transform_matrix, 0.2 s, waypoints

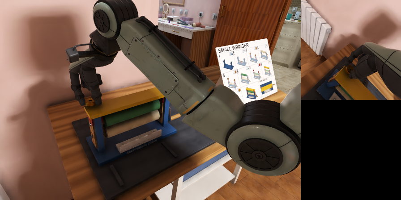R 701 277 196, 0 0 -100, 97 25 0, 2, tips 3 39 149, 36 67 150, 8 54 86, -13 50 77. Base. Camera 219 388 474, 71 -48 -51, -55 -84 2
matrix: -0.249 0.969 -0.001 0.701 0.969 0.249 0.000 0.277 0.000 -0.001 -1.000 0.196; gripper: 0.002; thumb: 0.003 0.039 0.149; index: 0.036 0.067 0.150; middle: 0.008 0.054 0.086; ring: -0.013 0.050 0.077
base: 0.000 0.000 0.000

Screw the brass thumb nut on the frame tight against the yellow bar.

matrix: -0.249 0.969 -0.002 0.701 0.969 0.249 -0.001 0.277 0.000 -0.002 -1.000 0.196; gripper: 0.000; thumb: 0.016 0.045 0.148; index: 0.029 0.063 0.147; middle: 0.008 0.054 0.085
